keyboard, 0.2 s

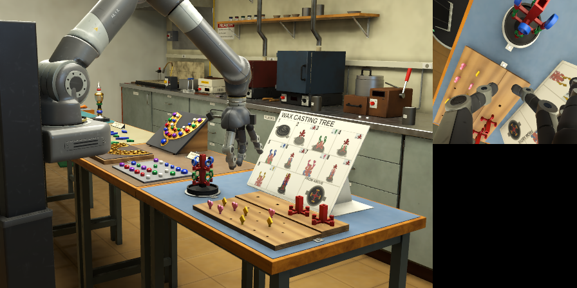R 66 355 1586, 1 100 0, 46 -1 89, 27, tips 0 -27 176, 30 125 157, 0 24 179, -30 124 157. Base. Camera 480, 0 19 98, 100 -1 0

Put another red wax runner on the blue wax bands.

> d22 f4 s20 q8 x1
